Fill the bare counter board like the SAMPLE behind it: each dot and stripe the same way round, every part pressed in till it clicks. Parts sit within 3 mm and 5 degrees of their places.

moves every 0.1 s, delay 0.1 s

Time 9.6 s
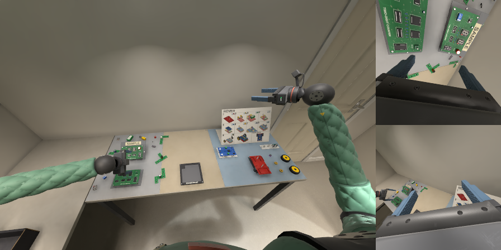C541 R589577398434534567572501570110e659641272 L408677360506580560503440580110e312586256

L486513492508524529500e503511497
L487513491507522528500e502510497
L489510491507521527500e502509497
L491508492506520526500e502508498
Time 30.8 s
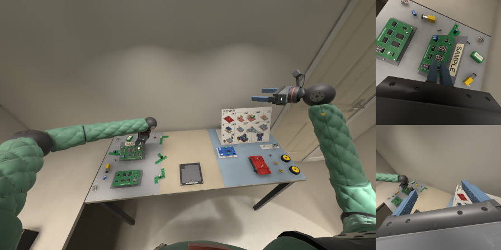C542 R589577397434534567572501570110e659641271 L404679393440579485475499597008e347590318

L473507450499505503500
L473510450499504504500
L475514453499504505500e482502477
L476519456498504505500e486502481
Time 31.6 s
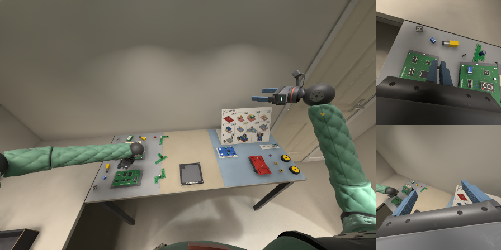C542 R589577398434534567572501570110e659641272 L385692357429570492488500599008e332592299

L494515487
L496510494
L499505498
L500502499500501500500
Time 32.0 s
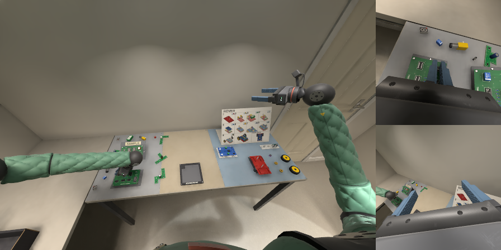C542 R589577398434534567572501570110e659641272 L382698353427568493490500599008e332594298

hold
L499499499500500500500
hold
hold
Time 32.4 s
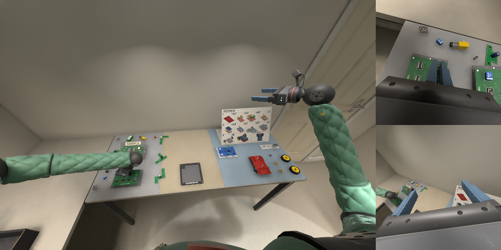C542 R589577398434534567572501570110e659641272 L382699353427568493490500600008e332595298

L499501499500499500500
L499502498500498500500
L499503498500498500500
L500503499
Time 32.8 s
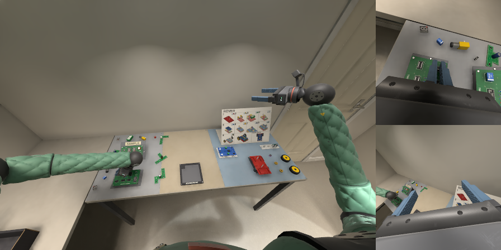C542 R589577398434534567572501570110e659641272 L382700353427568491488500599008e333595298

L500504499
L500503499
L500502499
hold
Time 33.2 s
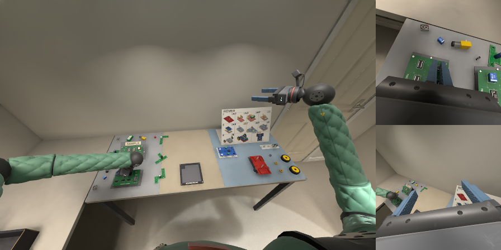C542 R589577398434534567572501570110e659641272 L382701353427568491488500599008e333596298

hold
L499504499
L498507499
L498508499
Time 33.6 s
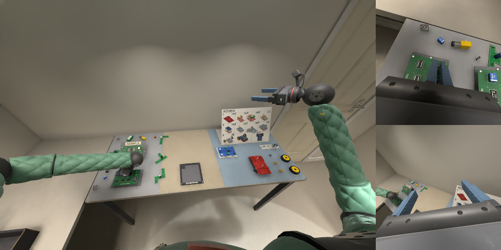C541 R589577398434534567572501570110e659641272 L382701353426567491488500599008e334597299

L497510499
L497511499
L497512499
hold
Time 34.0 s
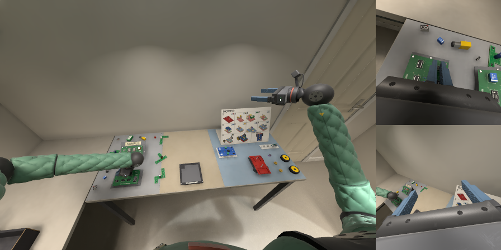C541 R589578399434534567572501570110e658641273 L381702354426566491488500599008e333597301

hold
L498508499e500500501
L499504499e499497501
L499501499
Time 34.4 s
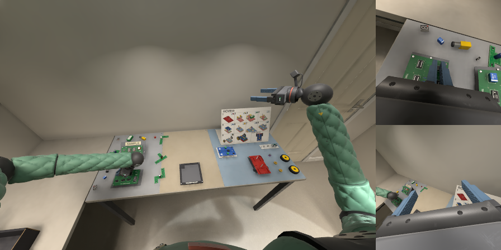C541 R589577399434534567572501570110e658641274 L381701354426567491488500599008e334596301

L500498499
hold
hold
L500498499501500499510
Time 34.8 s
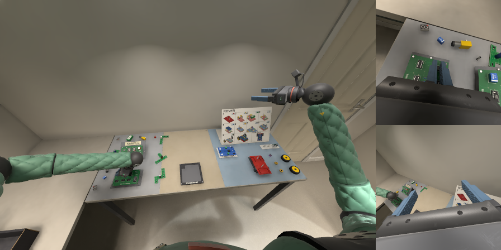C542 R589577398434534567572501570110e659641272 L382701353427568490488501599008e334595299

L500498499501500500507
hold
L500499499
L499498499
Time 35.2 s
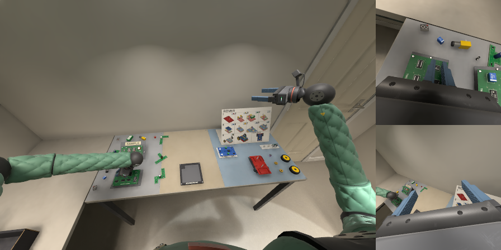C542 R589577398434534567572501570110e659641272 L382701353427568491488500599015e333595299

L499496499
L497491502500501499500
L494485507500504498500
L491483513500509497500
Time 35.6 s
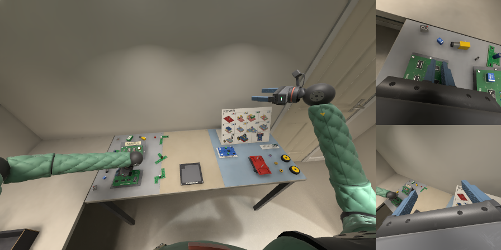C542 R589577398434534567572501570110e659641271 L382698354428568492489500599015e332593298

L488486517500514496500
L486490520500517495524
L486493521500518494500
L486494522500519494500
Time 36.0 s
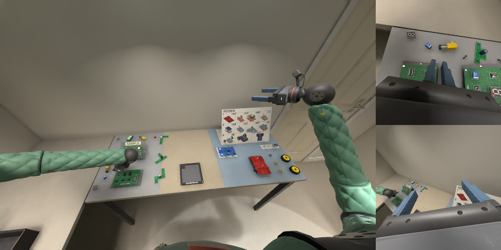C542 R589577398434534567572501570110e659641272 L377693362432573506509501600015e327586294

L486496522499519494500
L486497523499519494500e492486492
L486498523498519494500e493486493
L486498522498519494500e493487492
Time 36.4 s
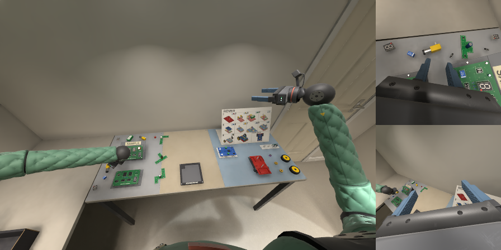C542 R589577398434534567572501570110e659641272 L371692373444579524539501592039e323580289

L487499521498518494500
L488499519498516495500
L490500516498514496500
L493502513498511497500
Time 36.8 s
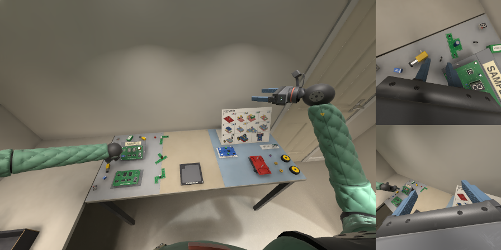C542 R589577398434534567572501570110e659641272 L366693381456584532559500581039e320576285

L494503510499507498500
L496502506
L498501502500501500500
hold
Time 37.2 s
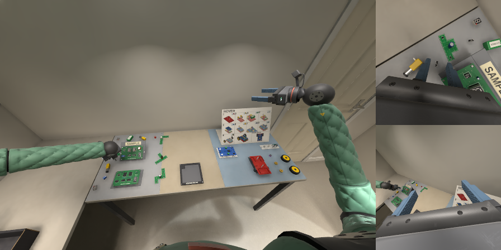C542 R589577398434534567572501570110e659641272 L364694384460585534564500576039e320576284

hold
L500498498
hold
L500500499500500500483
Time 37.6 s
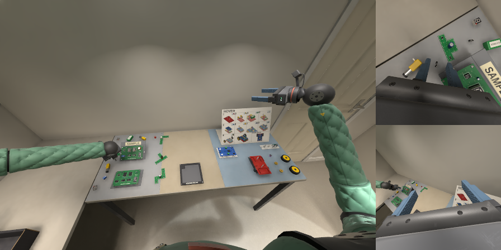C542 R589577398434534567572501570110e659641272 L364694384460585534565500576039e320576284

L497507501
L495516503
L495522503500499500500
L497523501
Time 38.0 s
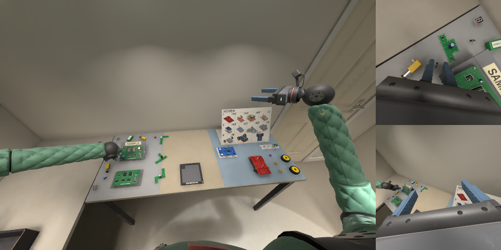C542 R589577398434534567572501570110e659641272 L363699385459585534564500576022e321579286

L499519500
L499512499e507506511
L500506499
L501502499
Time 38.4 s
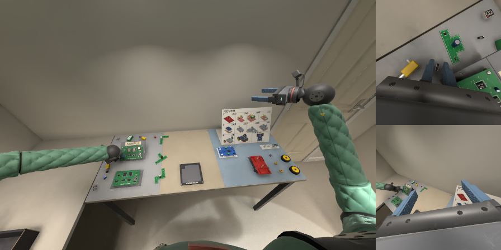C542 R589577398434534567572501570110e659641271 L362706385459585534564500577022e323581288

hold
hold
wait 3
L500499500
hold
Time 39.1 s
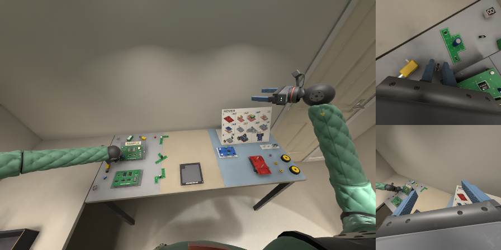C542 R589577398434534567572501570110e659641272 L362707386459585534564500577022e323581289

hold
L500499499
hold
L500499499500500500478
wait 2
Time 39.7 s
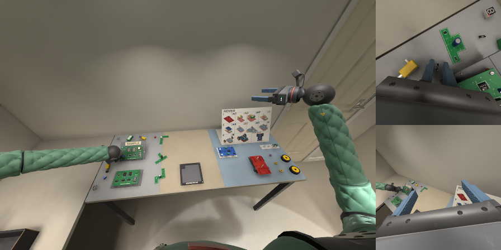C542 R589577398434534567572501570110e659641272 L363707386459585534564500577006e323581289

hold
hold
hold
L500498499500500500510
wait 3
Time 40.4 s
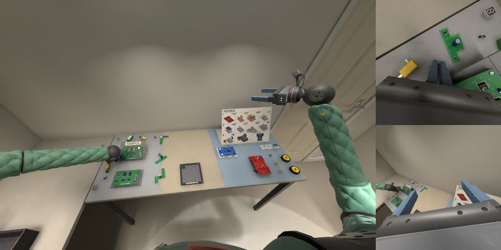C542 R589577398434534567572501570110e659641272 L363707386459585534564500577016e323581289

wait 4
L500498499501500500484
hold
L500499499500500500500
hold
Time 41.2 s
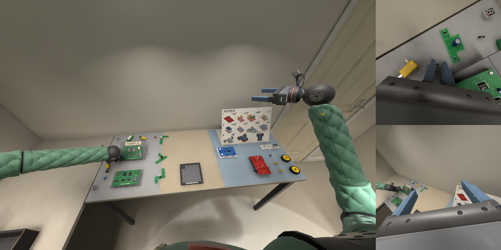C542 R589577398434534567572501570110e659641272 L362706386459585534564500577006e323581289

hold
L500499499
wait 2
L504489494501502501500
L507480489502505502500
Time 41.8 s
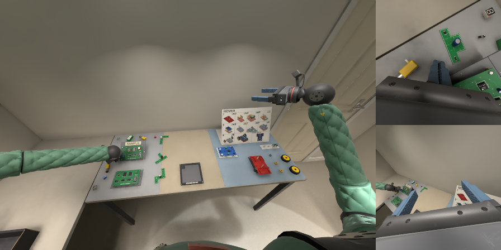C542 R589577398434534567572501570110e659641271 L363705385459585534565500576005e323581288

L509478487504510504500
L508483488505514505500
L509487490507517506500
L508488491508518506500
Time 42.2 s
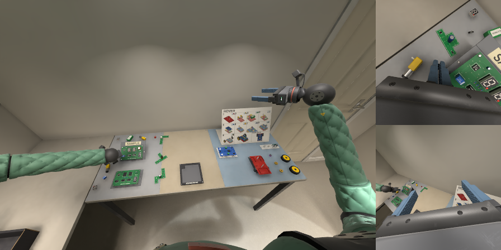C542 R589577398434534567572501570110e659641272 L367698381461579547577500563005e319578282

L509489491508519505500
L508489490507518504500
L508490489508518504500e493496484
L508490489508518503500
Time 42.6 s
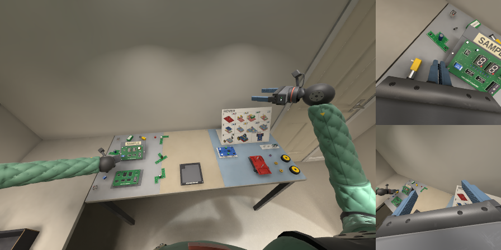C542 R589577398434534567572501570110e659641272 L370694377471571564591500541005e315576273

L509490489507520502500
L508490489506519502500
L509490489506519501500
L510491489506519500500
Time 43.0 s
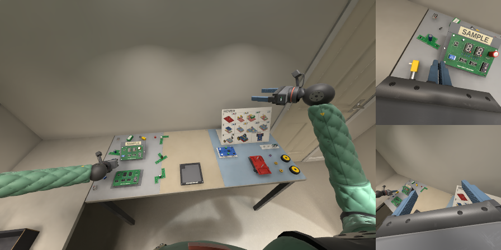C541 R589577398434534567572501570110e659641272 L374690373488563576599500515005e312574263

L509492488505520500500
L509492488505520500500
L510492487503520499500
L510493486502520499500
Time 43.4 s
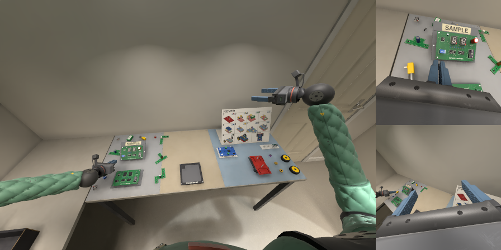C541 R589577398434534567572501570110e659641272 L378688368511558580599500487005e309572253

L511494486501521500500
L511496487500520500500
L511497487499520500500
L510499487499519500500
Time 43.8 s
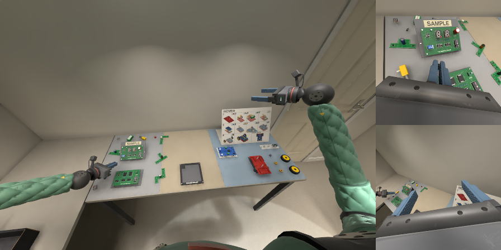C541 R589577398434534567572501570110e659641273 L382686363534558574591500459005e308571246

L509499489498517501500
L508500490498514501500
L507499492498511501500
L507501490498512502500
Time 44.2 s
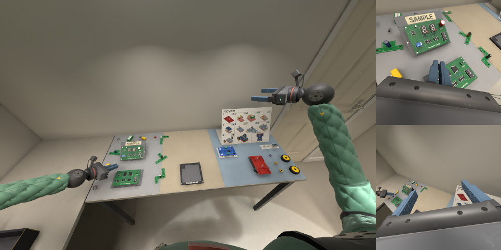C541 R589577398434534567572501570110e659641272 L386687359547561564580500440005e307573242

L509501490497515503500e501510497
L510503488496518504500e502510502
L510504487495519505500
L510504488495519505500
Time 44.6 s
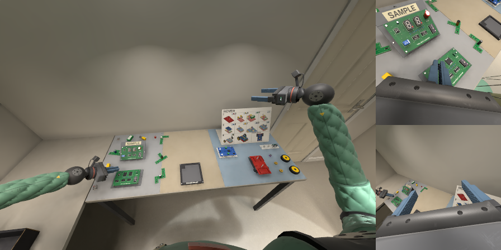C541 R589577398434534567572501570110e659641273 L389689355558567547564500423005e308576241

L510505488496519506500
L510505488496519507500
L510506488496518508500
L509507489496518508500
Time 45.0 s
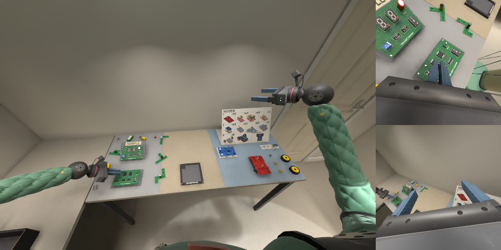C541 R589577398434534567572501570110e659641272 L393692350560576525538500408005e308577246

L508507489497518509500
L508507489498517509500
L507507491498515508500
L506508492498512506500
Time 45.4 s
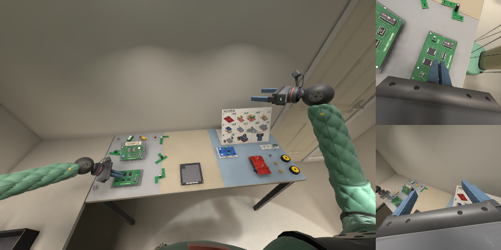C541 R589577398434534567572501570110e659641272 L396696346555583509516500401005e310578252

L505508494499508504500
L503508495500505503500
L502506496
L501504498
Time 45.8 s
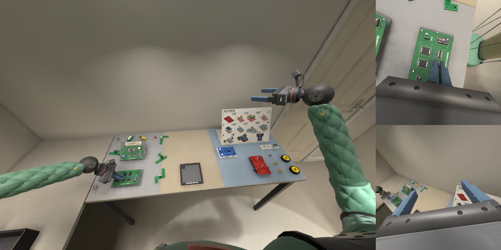C542 R589577398434534567572501570110e659641272 L397699344553585505509500400005e311580255

hold
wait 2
L501499499
L502501499
L502502499
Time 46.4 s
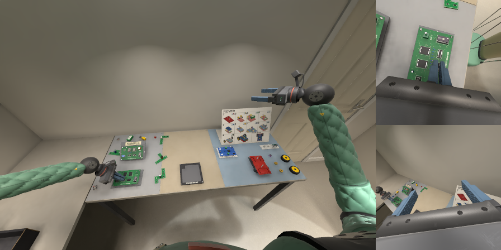C541 R589577398434534567572501570110e659641272 L398700344553585505510500400005e311581255

L501503499
L500503499
L500505499
Le502502508
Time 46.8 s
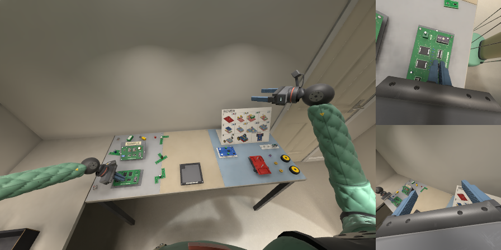C541 R589577398434534567572501570110e659641272 L397701345553585505510500400005e311581256

hold
hold
hold
L501506499
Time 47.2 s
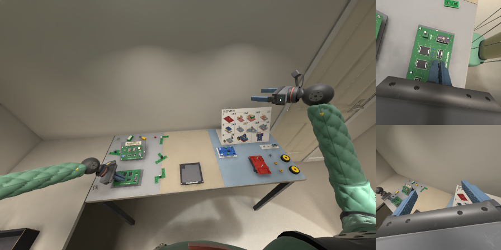C541 R589577399434534567572501570110e659641273 L397701345553585505510500400005e311581257

L502508499
L502511499
L503511499
L503512499
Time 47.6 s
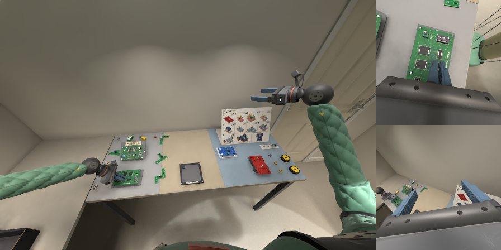C541 R589577399434534567572501570110e659641274 L397702345553585505510500400005e311581258

L503513499
hold
hold
L502508499
L501504499
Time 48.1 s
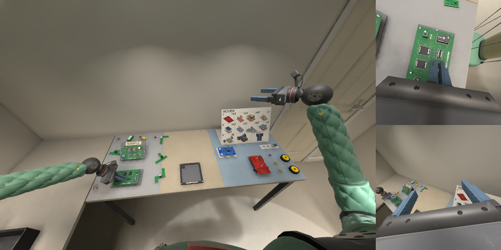C541 R589578399434534567572501570110e659641274 L397702346553585505509500400005e311581258

L501500499
L500497499
hold
hold
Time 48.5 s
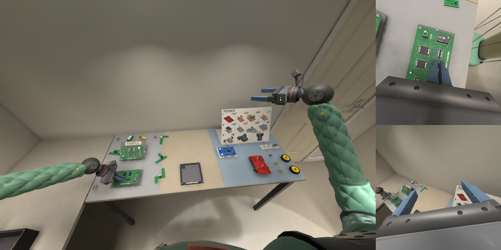C542 R589577398434534567572501570110e659641272 L398701344553585504510499400005e311581256

hold
hold
L500497499500500500510
L500497499500500500508
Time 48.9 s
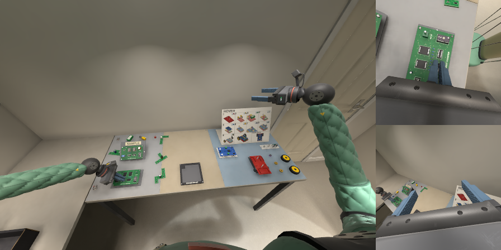C541 R589577398434534567572501570110e659641272 L398701344553585505510500400015e311581256

hold
hold
L501499499
L501497499
L500493500
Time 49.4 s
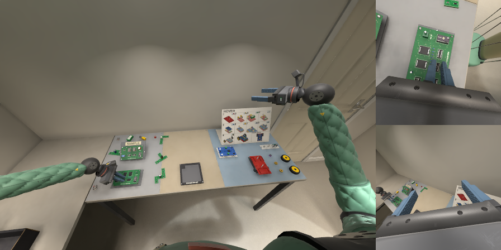C541 R589577398434534567572501570110e659641272 L398701344553585505510500400013e311581256

L497486506500498500500
L494479513500495499500
L489475523501489498500
L485474533501484497526
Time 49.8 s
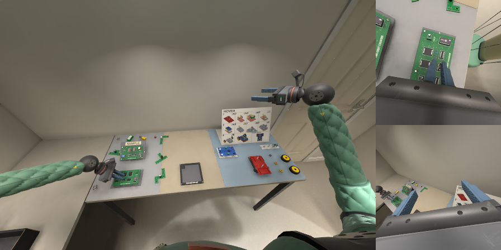C541 R589577398434534567572501570110e659641272 L396695348553584508515500401013e310578254

L482479539501482497500
L480484543501481497500e502498512
L479489544501481497500
L478491545502481498500
